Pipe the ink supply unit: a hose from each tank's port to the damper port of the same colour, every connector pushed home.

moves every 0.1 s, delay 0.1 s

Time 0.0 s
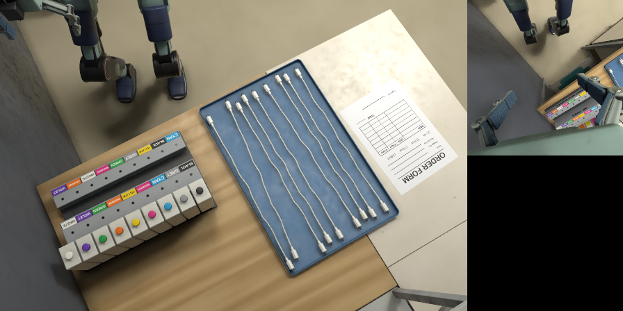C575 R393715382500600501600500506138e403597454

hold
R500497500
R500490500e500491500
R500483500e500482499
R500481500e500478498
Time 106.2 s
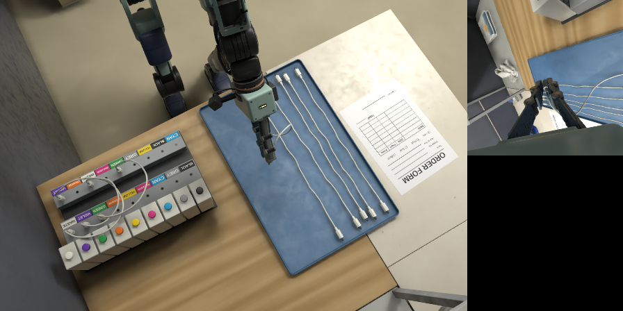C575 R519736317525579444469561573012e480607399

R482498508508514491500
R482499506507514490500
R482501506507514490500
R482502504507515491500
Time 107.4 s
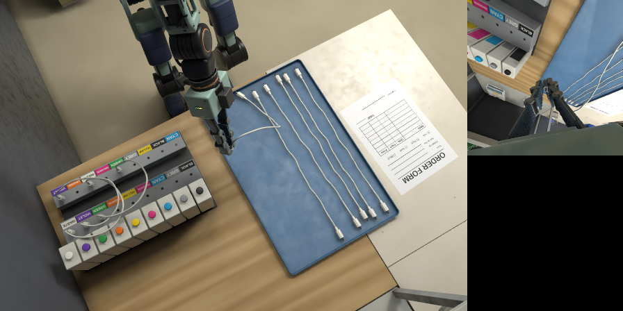C575 R496741322523585452544535583012e457606397

R480510498506516491500
R479511497506516491500
R479511496506515492500
R477513494506516493500
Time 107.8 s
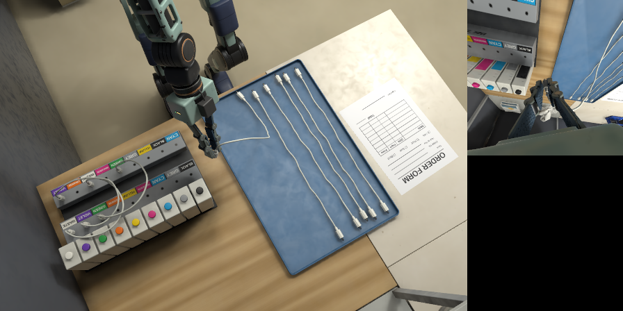C575 R486746321523586455569519570012e447611393

R475516492506516493500
R473520487506516493500
R470523483507516493500
R467521480506513495500
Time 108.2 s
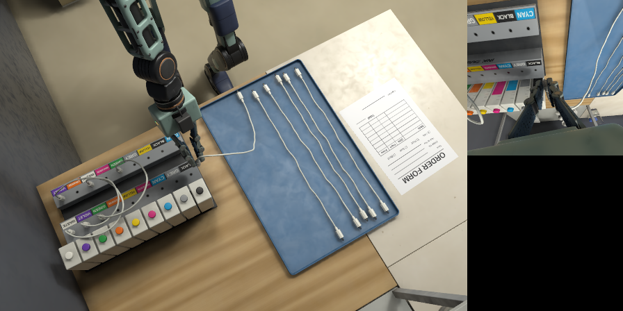C575 R474754316522588458585504552012e440618388

R464515479504509497500
R464508480
R465503482500502500500e489509496
R467500483e492507498
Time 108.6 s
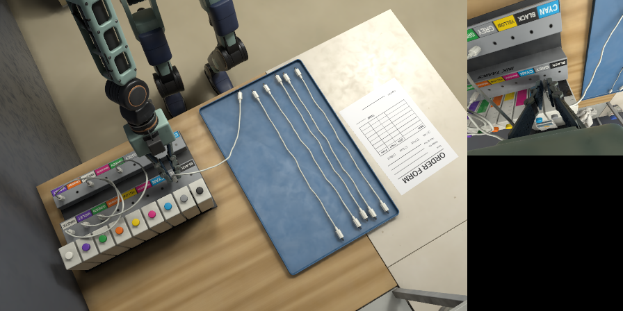C575 R458759307521589460589499545012e435624384

R466499482
R466499482
R466500482
R467500482
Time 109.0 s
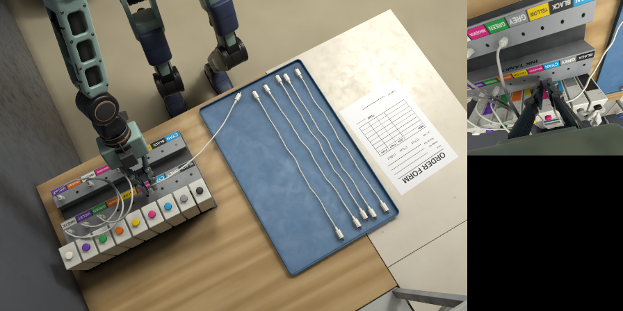C575 R445758300521589460589499545012e432626384

R467500482
R467500483
R468500484
R476499487
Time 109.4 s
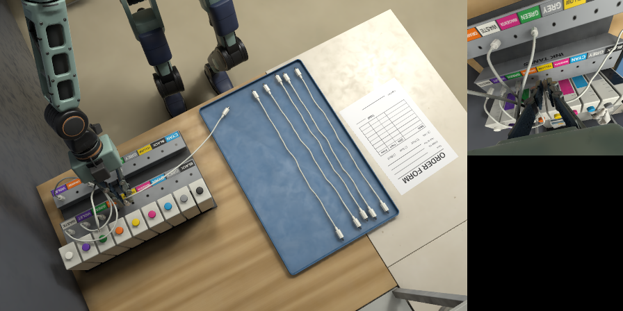C575 R429758292521589460589499545012e426634381

R484500491
R492500496
hold
hold
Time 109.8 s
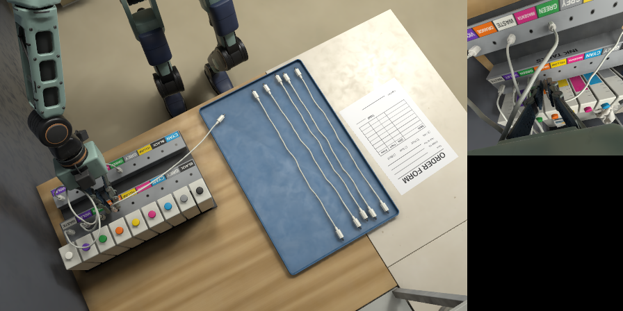C575 R425759290521589459589500545012e425636381

hold
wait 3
R501504501501500499500
R501508501501500498500
R500510500
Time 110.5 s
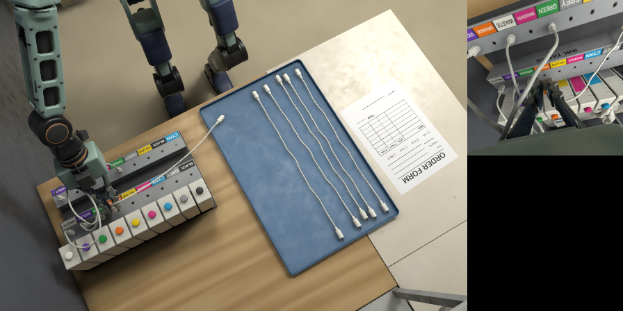C575 R425759290521589460590499545012e425636380

R500508500
R500507501
R501508502
R501511502
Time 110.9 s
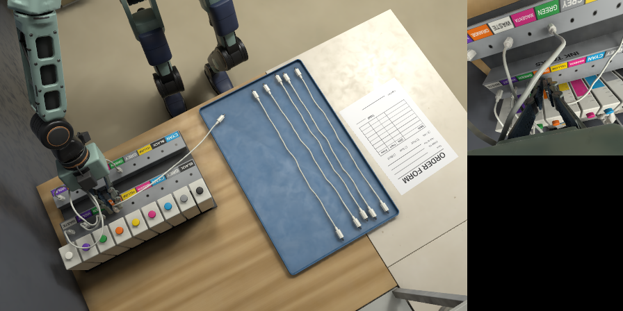C575 R425762290522589460590498544012e423639380

R501514502
R501519503
R501523503
R502525504
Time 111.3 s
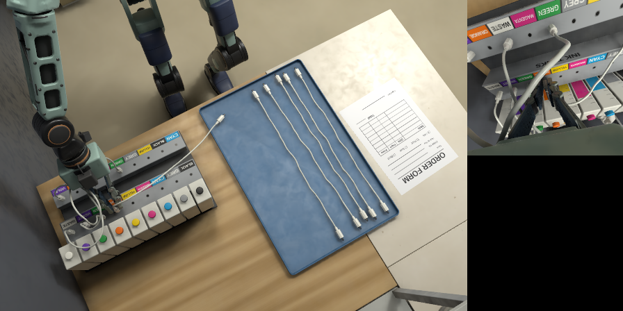C575 R425764290522588458590499545012e421640380

R502525505
R502526505
R502525504
R502521504
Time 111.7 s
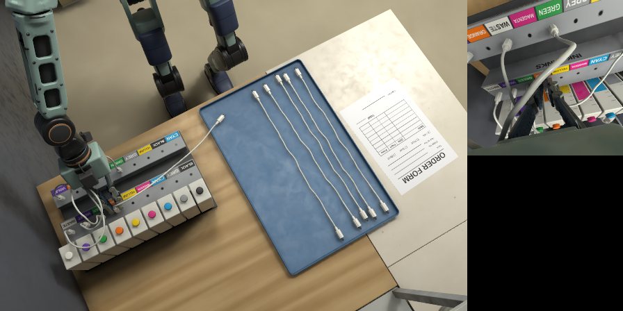C575 R425765290522587456590499545013e420642380

R502515503
R501509502
R501503501
R501499500
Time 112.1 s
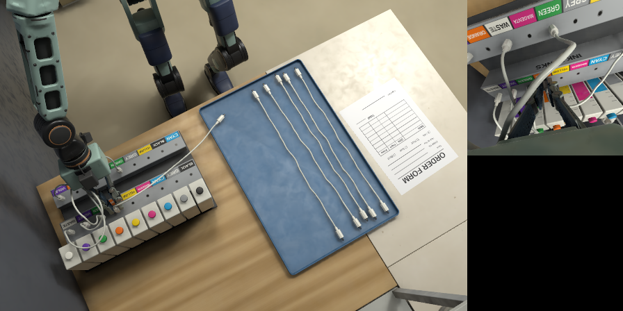C575 R425765290522588458590498544012e421641380

R501496500
hold
hold
R500496500
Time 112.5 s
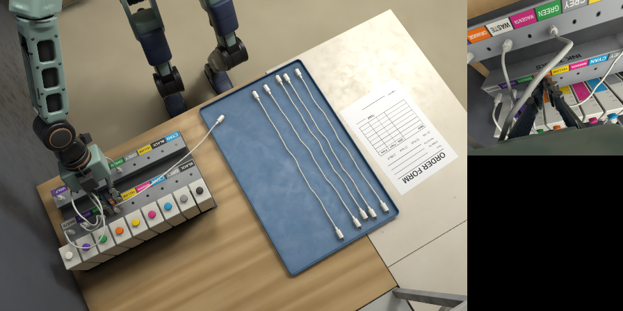C575 R425765290522589460590498544012e423640379

hold
hold
R500496500500500500510
R500496500500500500508
hold
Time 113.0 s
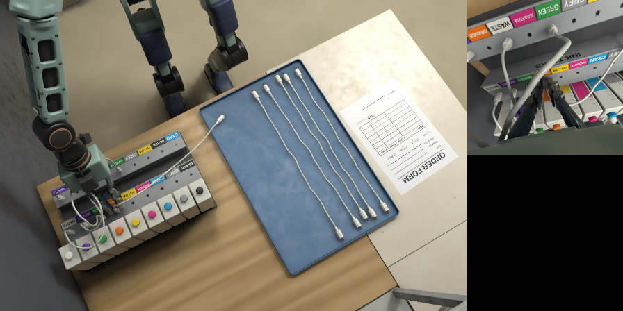C575 R425763290521589460590498544021e424640379

R500502501
hold
hold
hold
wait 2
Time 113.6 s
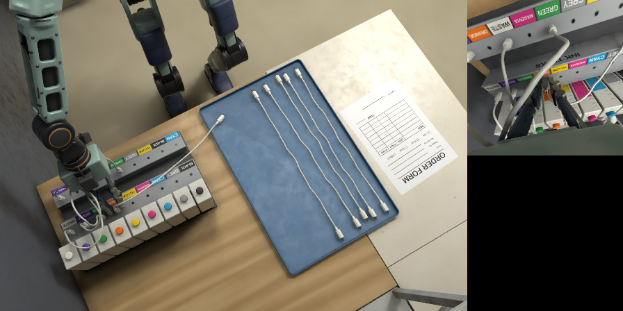C575 R425764290522589460590498544021e423640379

R499501500
hold
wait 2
R499490503
R497479508
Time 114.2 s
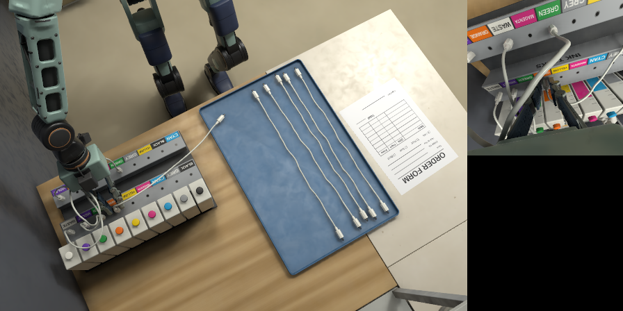C575 R425764290522589461590498545021e423639380

R494464513502501499500e506471514
R494455518504502498500e512465517
R496451521508505496500
R500454525512509494500
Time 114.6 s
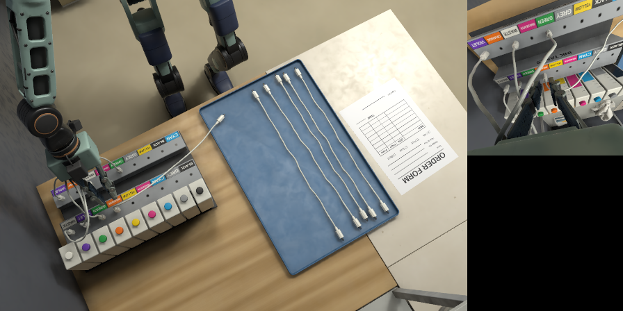C575 R423750295522590462590496543021e426629385

R505461526514511493500
R510470527515510493500
R515480528516510494500
R521487529516511495500
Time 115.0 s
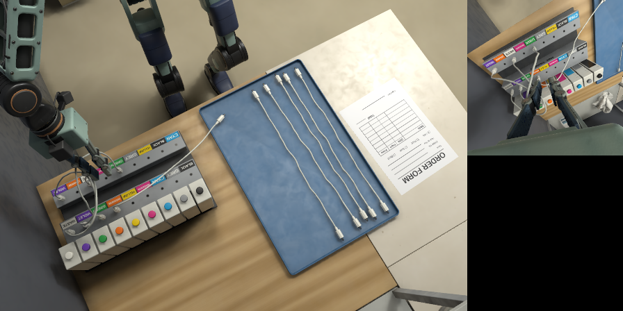C575 R425733306526593476594480527021e433617391

R526495531516511496500
R529500532516510496500
R531505531516510497500
R533508532517510497500
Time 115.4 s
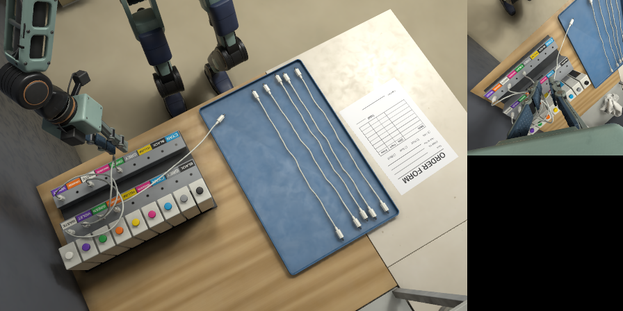C575 R437729321531595495595470503021e443613392

R534510531516510497500
R534512529516510498500
R535515527516510498500
R536517525517510499516
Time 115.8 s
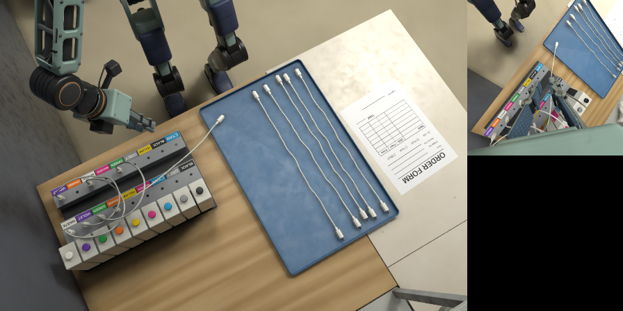C575 R452734335534593513593468480021e449613390

R536520523517510500500
R536522521516510500500
R536525519516510501500
R536527515516509502500
